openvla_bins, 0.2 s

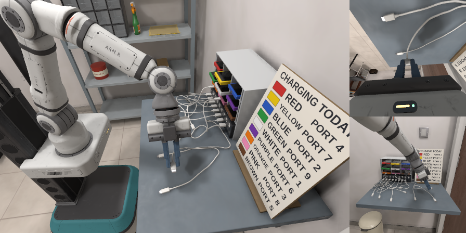R -5 127 505, 10 98 20, 99 -12 6, 15. Camera 508, -5 -75 -66

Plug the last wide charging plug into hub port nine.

142 125 132 124 75 82 0
